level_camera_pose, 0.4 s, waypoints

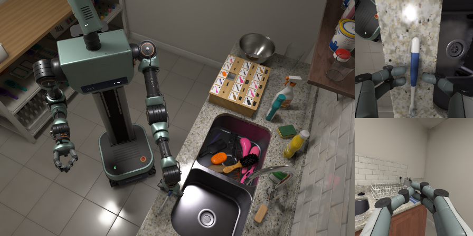R -423 999 399, 40 -23 -89, -92 -13 -38, 0, tips 0 -6 144, 12 3 146, -12 3 146. L 15 1278 387, 0 100 0, 87 0 -49, 28, tips 0 23 129, 12 -22 131, -12 -22 131. Base. Camera 2193, 3 84 55, 100 -4 0
R394750350540477411408487462000t500500500i500500500m500500500 L504820347500600500587500451028t500500500i500500500m500500500 B500500500

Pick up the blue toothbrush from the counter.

Rt500500499i500499499m500499499 L504820347500600500587500452018t500496500i500505500m500505500
